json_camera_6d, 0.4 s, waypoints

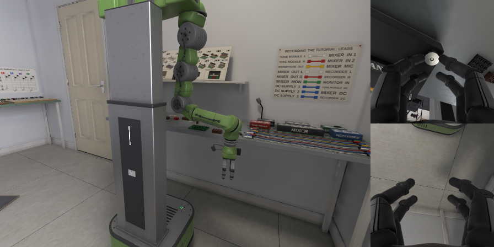R 214 249 867, -2 97 24, 23 -23 94, 60, tips 18 -38 147, 18 38 147, -18 38 147, -18 -38 147. L -357 -150 1551, -2 98 17, 100 3 -2, 23, tips 19 18 147, 18 -21 147, -18 -15 145, -18 15 146. Base. Camera 1107, 2 -97 -24
{"right": {"position": [0.214, 0.249, 0.867], "rotation": [-0.972, -0.077, 0.222, 0.234, -0.233, 0.944], "gripper": 0.060, "thumb": [0.018, -0.038, 0.147], "index": [0.018, 0.038, 0.147], "middle": [-0.018, 0.038, 0.147], "ring": [-0.018, -0.038, 0.147]}, "left": {"position": [-0.357, -0.150, 1.551], "rotation": [0.027, -0.174, 0.984, 0.999, 0.026, -0.022], "gripper": 0.023, "thumb": [0.019, 0.018, 0.147], "index": [0.018, -0.021, 0.147], "middle": [-0.018, -0.015, 0.145], "ring": [-0.018, 0.015, 0.146]}, "base": [0.000, 0.000, 0.000]}

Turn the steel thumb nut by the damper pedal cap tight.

{"right": {"position": [0.214, 0.249, 0.867], "rotation": [-0.972, -0.077, 0.222, 0.234, -0.233, 0.944], "gripper": 0.060, "thumb": [0.018, -0.039, 0.147], "index": [0.018, 0.038, 0.147], "middle": [-0.018, 0.038, 0.147], "ring": [-0.018, -0.038, 0.147]}, "left": {"position": [-0.359, -0.150, 1.551], "rotation": [0.154, -0.167, 0.974, 0.988, 0.056, -0.147], "gripper": 0.027, "thumb": [0.019, 0.020, 0.147], "index": [0.018, -0.024, 0.147], "middle": [-0.018, -0.016, 0.145], "ring": [-0.018, 0.016, 0.145]}, "base": [0.000, 0.000, 0.000]}
